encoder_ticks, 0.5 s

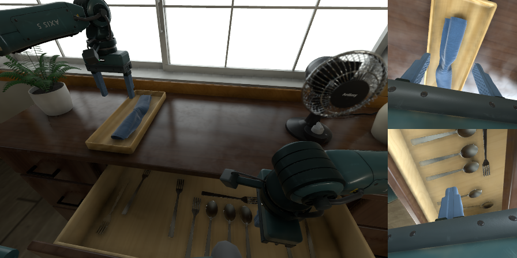R joints 83 36 -86 139 -101 96 12, 294 -100 161, 14 0 -99, 99 0 14, 0. L joints 115 43 -108 69 -74 96 24, 552 326 298, 0 0 -100, -1 100 0, 80. Torso joints 245. Base. Camera 114 14 541, 77 13 -63, 16 -99 0
2992,2461,1074,3630,897,3141,2182,0,3352,2539,819,2829,1212,3136,2323,80,245,0,0,2048

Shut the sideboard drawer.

2992,2460,1074,3631,896,3141,2183,0,3352,2539,819,2830,1212,3136,2323,80,245,-59,0,2048
